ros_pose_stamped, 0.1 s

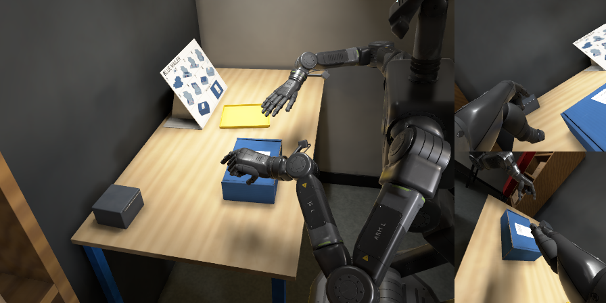R 408 -250 935, 12 29 -95, 40 86 31, 30, tips 55 104 75, 27 143 97, 4 153 102, -18 145 98, -40 123 86. L 474 162 981, 60 -21 -77, -78 6 -62, 55, tips 15 1 124, 15 -94 126, 6 -44 74, -10 -41 66, -21 -39 59. Base. Camera 186 975 1649, 29 -77 -57, -95 -30 -9
right_pose: {position: {x: 0.4085, y: -0.2497, z: 0.9353}, orientation: {x: 0.211, y: 0.965, z: 0.155, w: 0.031}}
right_gripper: {position: 0.0297}
right_thumb: {thumb_x: 0.0552, thumb_y: 0.1037, thumb_z: 0.0745}
right_index: {index_x: 0.0272, index_y: 0.1434, index_z: 0.0973}
right_middle: {middle_x: 0.0042, middle_y: 0.1532, middle_z: 0.1022}
right_ring: {ring_x: -0.0179, ring_y: 0.1447, ring_z: 0.0975}
right_little: {little_x: -0.0401, little_y: 0.1226, little_z: 0.0855}
left_pose: {position: {x: 0.4736, y: 0.1616, z: 0.9808}, orientation: {x: -0.621, y: 0.707, z: -0.295, w: 0.167}}
left_gripper: {position: 0.0547}
left_thumb: {thumb_x: 0.0149, thumb_y: 0.0009, thumb_z: 0.1243}
left_index: {index_x: 0.0151, index_y: -0.0939, index_z: 0.1258}
left_middle: {middle_x: 0.0063, middle_y: -0.0438, middle_z: 0.0745}
left_ring: {ring_x: -0.0097, ring_y: -0.0407, ring_z: 0.0655}
left_little: {little_x: -0.0214, little_y: -0.0391, little_z: 0.0593}
base: {forward: 0.0000, left: 0.0000, turn_left: 0.000}

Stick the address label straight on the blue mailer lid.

right_pose: {position: {x: 0.3983, y: -0.2955, z: 0.9414}, orientation: {x: 0.249, y: 0.959, z: 0.132, w: 0.036}}
right_gripper: {position: 0.0294}
right_thumb: {thumb_x: 0.0560, thumb_y: 0.1033, thumb_z: 0.0741}
right_index: {index_x: 0.0271, index_y: 0.1434, index_z: 0.0973}
right_middle: {middle_x: 0.0041, middle_y: 0.1534, middle_z: 0.1020}
right_ring: {ring_x: -0.0172, ring_y: 0.1443, ring_z: 0.0980}
right_little: {little_x: -0.0401, little_y: 0.1225, little_z: 0.0856}
left_pose: {position: {x: 0.4875, y: 0.2109, z: 0.9823}, orientation: {x: -0.567, y: 0.750, z: -0.309, w: 0.142}}
left_gripper: {position: 0.0553}
left_thumb: {thumb_x: 0.0153, thumb_y: 0.0015, thumb_z: 0.1242}
left_index: {index_x: 0.0150, index_y: -0.0933, index_z: 0.1257}
left_middle: {middle_x: 0.0063, middle_y: -0.0438, middle_z: 0.0744}
left_ring: {ring_x: -0.0098, ring_y: -0.0408, ring_z: 0.0648}
left_little: {little_x: -0.0211, little_y: -0.0391, little_z: 0.0587}
base: {forward: 0.0000, left: 0.0001, turn_left: 0.000}
